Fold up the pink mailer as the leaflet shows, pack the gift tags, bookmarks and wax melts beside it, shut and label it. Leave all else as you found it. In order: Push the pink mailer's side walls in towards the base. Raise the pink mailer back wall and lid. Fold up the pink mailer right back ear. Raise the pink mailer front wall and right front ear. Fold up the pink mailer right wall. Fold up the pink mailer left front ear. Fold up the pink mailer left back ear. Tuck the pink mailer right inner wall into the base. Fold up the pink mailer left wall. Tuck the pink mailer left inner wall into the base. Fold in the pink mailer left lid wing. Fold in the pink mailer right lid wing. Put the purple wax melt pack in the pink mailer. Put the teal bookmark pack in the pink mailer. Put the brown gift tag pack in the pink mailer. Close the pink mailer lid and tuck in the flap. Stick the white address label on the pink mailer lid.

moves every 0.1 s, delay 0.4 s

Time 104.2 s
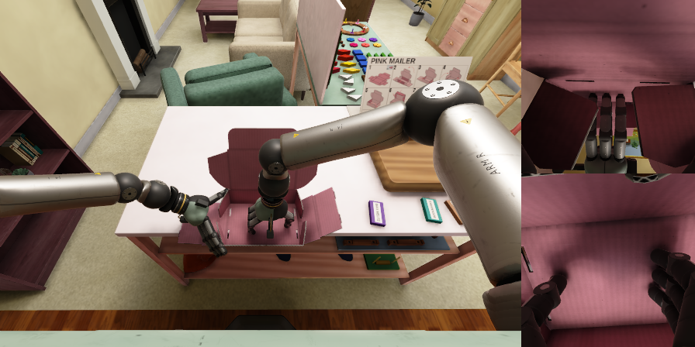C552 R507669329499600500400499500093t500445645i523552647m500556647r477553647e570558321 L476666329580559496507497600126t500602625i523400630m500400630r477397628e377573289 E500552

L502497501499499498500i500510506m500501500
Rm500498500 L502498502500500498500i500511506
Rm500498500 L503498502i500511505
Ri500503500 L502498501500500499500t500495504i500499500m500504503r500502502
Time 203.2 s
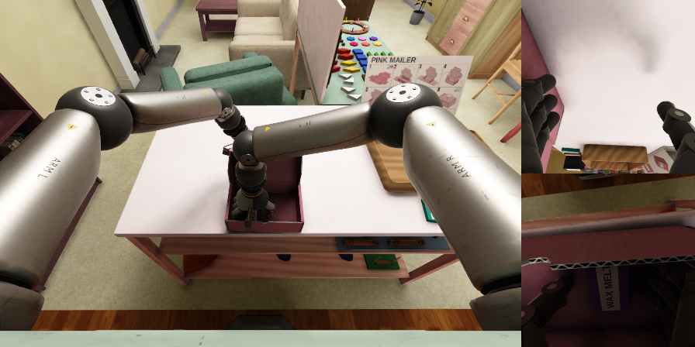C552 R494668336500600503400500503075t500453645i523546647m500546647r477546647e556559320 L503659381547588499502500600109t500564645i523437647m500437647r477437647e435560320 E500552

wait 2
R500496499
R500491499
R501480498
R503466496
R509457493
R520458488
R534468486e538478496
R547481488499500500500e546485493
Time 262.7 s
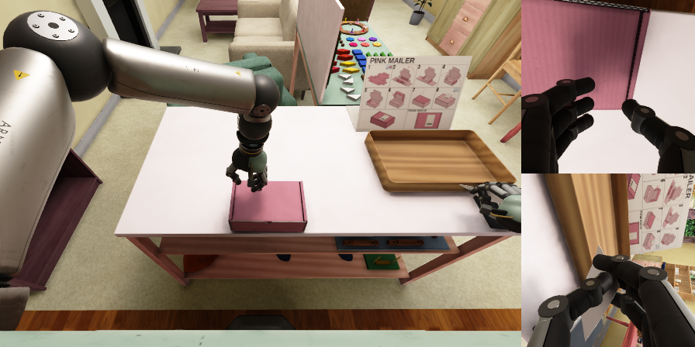C552 R653634338508545589505411545000t500496643i523494643m500509647r477502646e643550217 L489641349488599503401488501029t500524645i523477646m500477647r477477646e438536319 E500552

R458497505498487500500
R479498502
R495499499
hold
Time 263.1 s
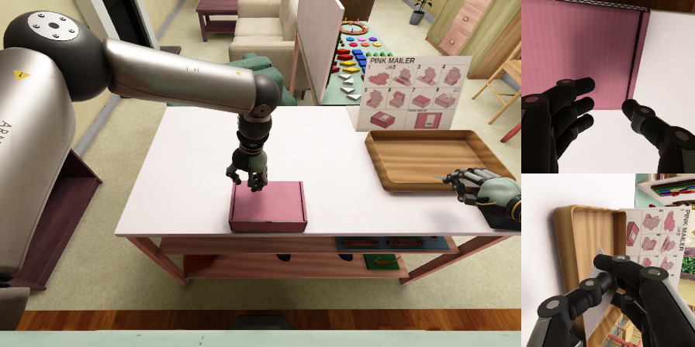C552 R634628342489550586495413550000t500496643i523495643m500508647r477502646e643549217 L489641349488599503401488501029t500524645i523477646m500477647r477477646e438536319 E500552

hold
R489500499500496500500
R476501500499492499500
R462501500498488498500
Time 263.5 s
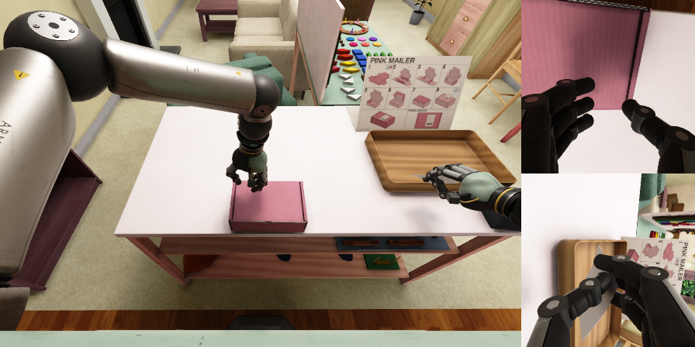C552 R620627344476552582488415551000t500495643i523495643m500508647r477502646e644549219 L489641349488599503401488501029t500524645i523477646m500477647r477477646e438536319 E500552

R452501499498484498500
R448500498499482498500
R447499498499482498500
R447498497499482498500
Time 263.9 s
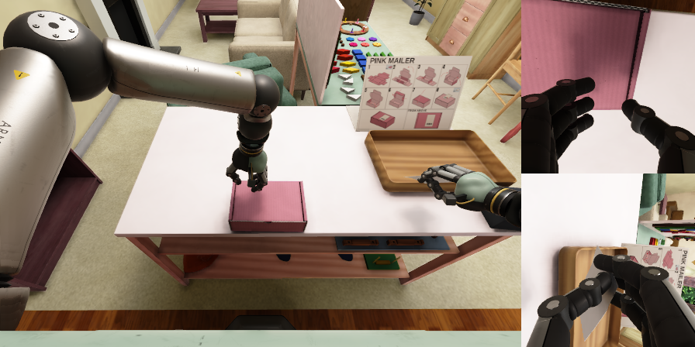C552 R615627344472553580484415551000t500495643i523495643m500508647r477502646e644549221 L489641349488599503401488501029t500524645i523477646m500477647r477477646e438536319 E500552

R448498496499482498500t500507497m500482490r500499499
R447499494500481498500
R447499493500481498500
R448498492501481498500
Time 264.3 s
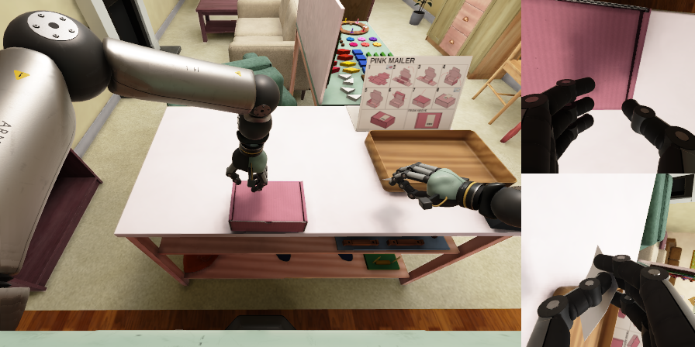C552 R593628344454556569469417547000t500495643i523495643m500508647r477502646e645552228 L489641349488599503401488501029t500524645i523477646m500477647r477477646e438536319 E500552

R447498491501481498500
R447498490501481499500
R447499489502481499500e493510537
R448499488502481499500e490510539
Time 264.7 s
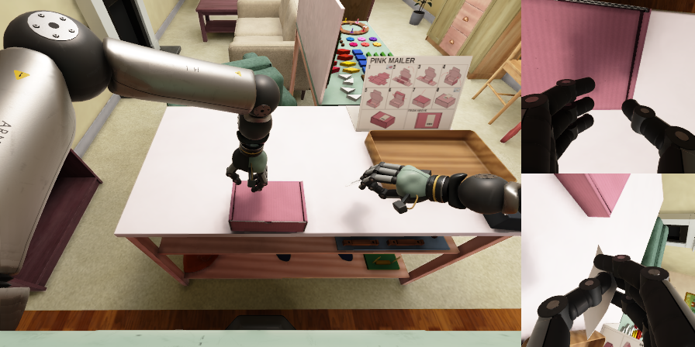C552 R570628341439558554455419536000t500495643i523495643m500508647r477503646e645556238 L489641349488599503401488501029t500524645i523477646m500477647r477477646e438536319 E500552

R449499487503481500500
R450505485503481500500
R453509486503482500500
R463511488502485500500
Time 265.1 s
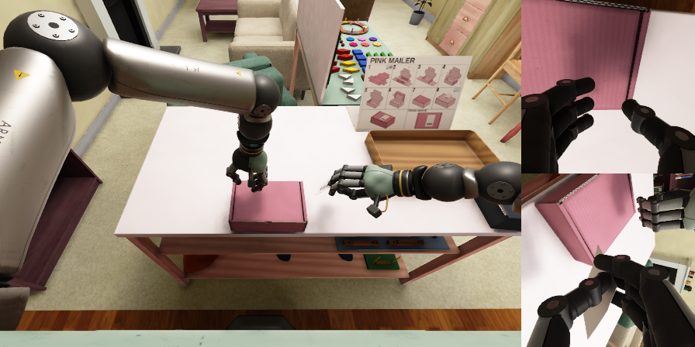C552 R547628337427558536445419520000t500495643i523495643m500508647r477503646e643561252 L489641348488599503401487501029t500524645i523477646m500477647r477477646e438536319 E500552

R474512491501490500500
R486507495501495500500
hold
hold
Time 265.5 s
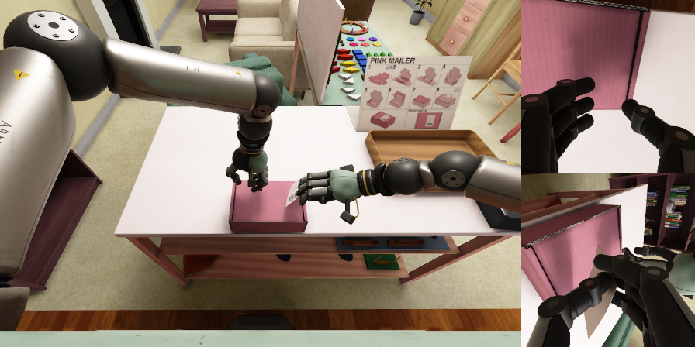C552 R528629331421558519441419502000t500495643i523495643m500508647r477503646e637567268 L489641348488599503401488501029t500524645i523477646m500477647r477477646e438536319 E500552

hold
hold
R499501499501500503500t500505498i500501501m500484492r500498500
R498503499503501506500m500485492
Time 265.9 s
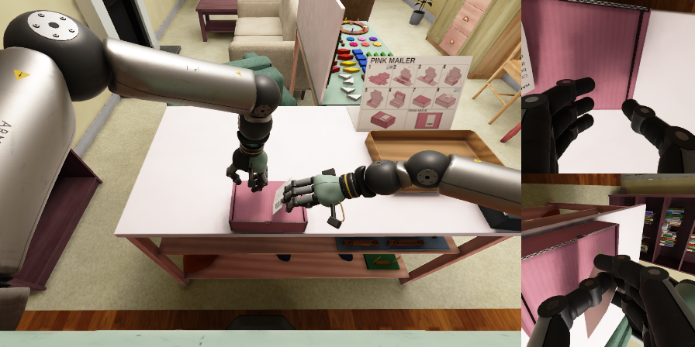C552 R519633328419557510442419493000t500495643i523495643m500508647r477503646e634570274 L490641348488599503401488501029t500524645i523477646m500477647r477477646e438536319 E500552

R498505499504501510500t500504499i500502501m500484492r500499500
R498506499505501513500m500485492
R498507499506501513500
R497507499506501514500m500486493
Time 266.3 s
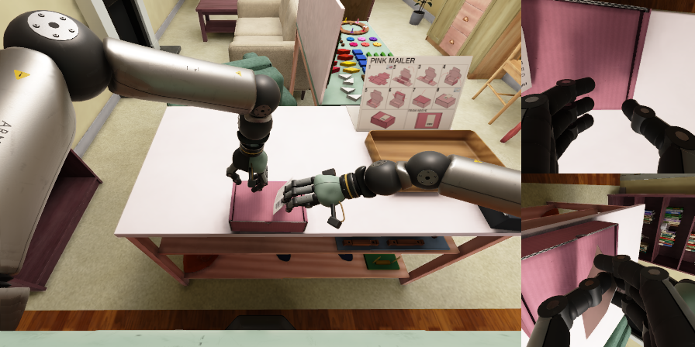C552 R519634328418556510443418493000t500495643i523495643m500508647r477503646e634571274 L490641348488599503401488501029t500524645i523477646m500477647r477477646e438536319 E500552

R497507499506501514500e497514497
R497507499506501514500e496515499
R497505499505502511500
R498504499504501508500
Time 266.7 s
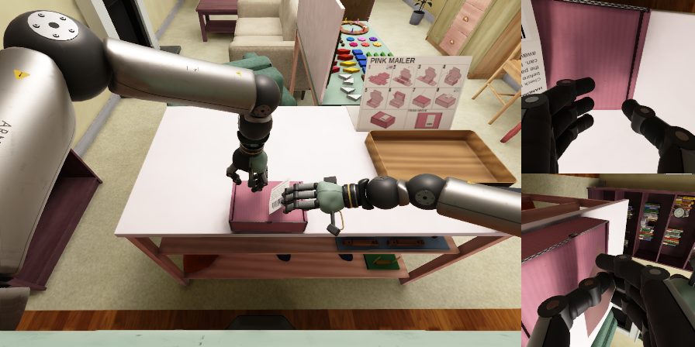C552 R518636328410540515458410487000t500494644i523497644m500507647r477504647e635575269 L490641348488599503401488501029t500524645i523477646m500477647r477477646e438536319 E500552

hold
hold
R499499499500501500500
hold
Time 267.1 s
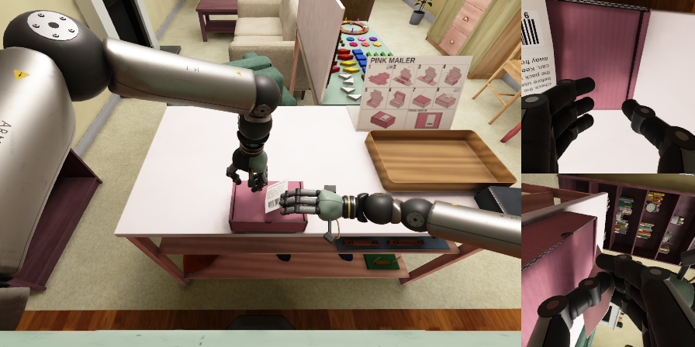C552 R517638329404522518475405481000t500494644i523497644m500507647r477504647e634582268 L490641348488599503401488501029t500524645i523477646m500477647r477477646e438536319 E500552

hold
R499502499500500499500
R499506499500500498500
R499509499500500496500
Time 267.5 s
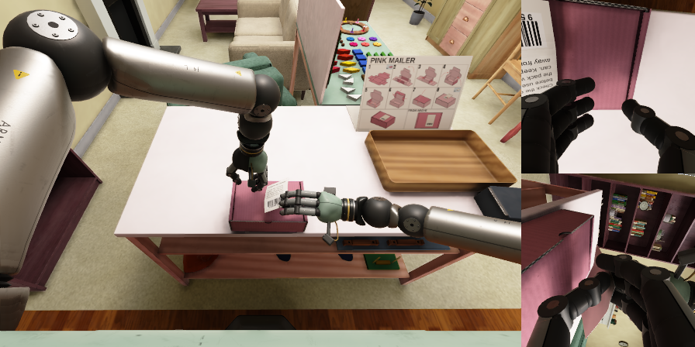C552 R517639329403516519479405478000t500494644i523497644m500507647r477504647e633583268 L490641348488599503401488501029t500524645i523477646m500477647r477477646e438536319 E500552

R499511499500501495500
R498509499500502492500
R498508498499502489500
R499507499498502488500
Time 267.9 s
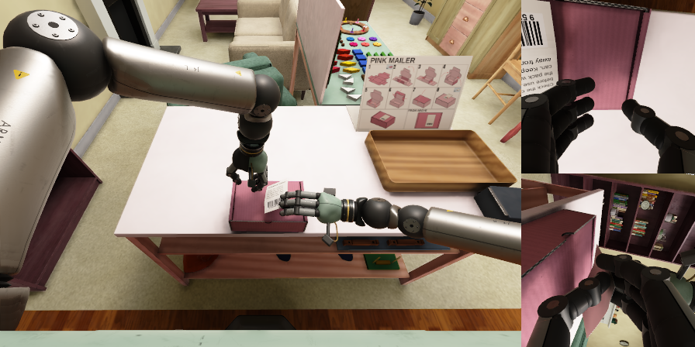C552 R517640329404518520478405479000t500494644i523497644m500507647r477504647e633583268 L490641348488599503401488501029t500524645i523477646m500477647r477477646e438536319 E500552

R499506499498502487500
R498505499498502487500
R498504499499502487500
R498503499499501489500
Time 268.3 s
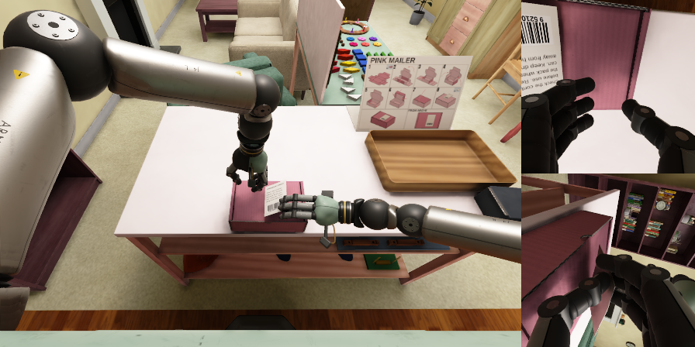C552 R517645329407529522467408480000t500494644i523497644m500507647r477504647e633582269 L490641348488599503401488501029t500524645i523477646m500477647r477477646e438536319 E500552

R498501499499501492500
hold
hold
R499500499500500499500
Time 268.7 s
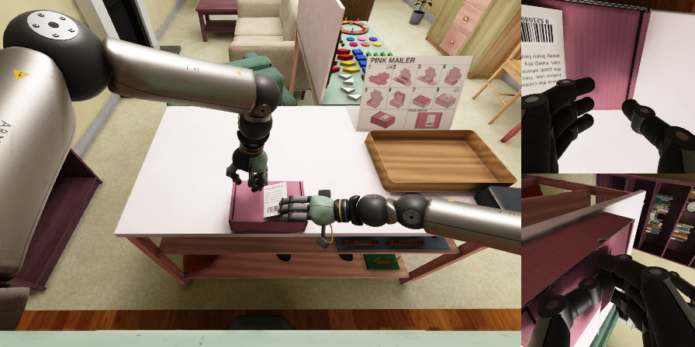C552 R517648329415546524449415484000t500494644i523497644m500507647r477504647e633580271 L490641348488599503401488501029t500524645i523477646m500477647r477477646e438536319 E500552

hold
hold
L505501500500500499500
L512503500500500498500
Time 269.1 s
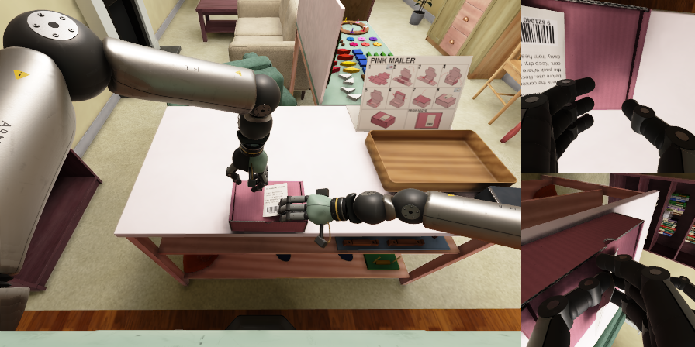C552 R516649329418553524443419485000t500494644i523497644m500507647r477504647e633579272 L490641348488599503401488501029t500524645i523477646m500477647r477477646e438536319 E500552

R499499500499499499500 L520505501500500497500
R499499501498499499500 L525506502500500496500
R499499502498500499500 L526509501500500496500
R499500501498500498500 L522512500500500497500
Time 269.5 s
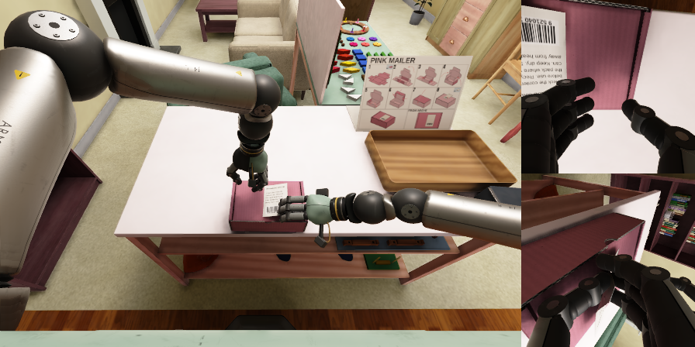C552 R516649329419553524443419485000t500494644i523497644m500507647r477504647e633579272 L491641349488599503401488501029t500524645i523477646m500477647r477477646e439536319 E500552

R498501499498500497500 L515514500
R498502499498500497500 L506514500501500499500
R499502499498500497500 L502513499
R499501500499500497500 L500512498
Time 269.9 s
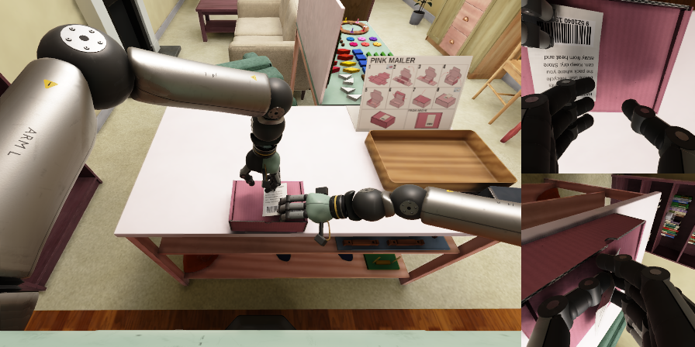C552 R516649329419554522442420486000t500494644i523497644m500507647r477504647e632579273 L499644349492600503400492501029t500524645i523477646m500477647r477477646e445540319 E500552

R499500499499500498500 L499509499
Rt500505498m500487494r500496497 L498506499i500499501
Rt500506497i500499500m500486494r500495498 L497506499
Li500497502m500499501r500499501
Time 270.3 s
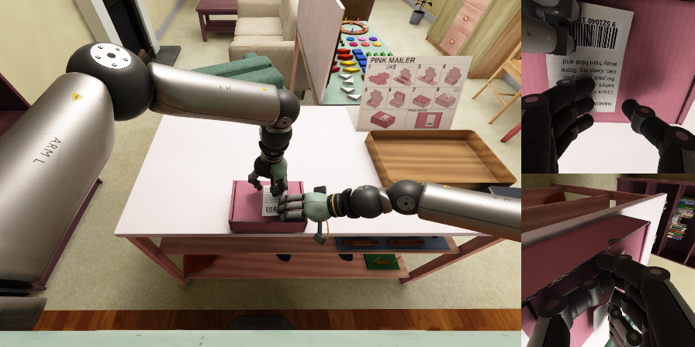C552 R516650329421558521439421489000t500494644i523497644m500507647r477504647e631578275 L505650350494600503400494501029t500524645i523477646m500477647r477477646e449545320 E500552

Lm500498501
Li500496503
R499499499t500506497m500491495r500499499 Lr500498501
R499498499t500502499m500497499r500500499 Li500495503m500497501
